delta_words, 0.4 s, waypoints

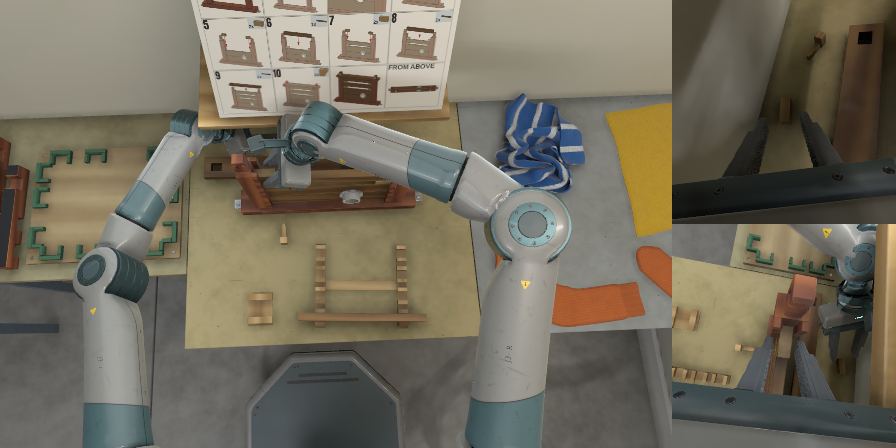R -136 885 314, -43 90 4, -4 -6 100, 34. L -160 1055 502, 52 76 38, 37 20 -91, 49. Base. Camera 1110, 0 97 23, 100 0 0

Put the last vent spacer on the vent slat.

R right 32 up 46 near 17 tipaway 6 cw 2 tipright 2 L right 20 down 29 away 15 cw 1 B500500500
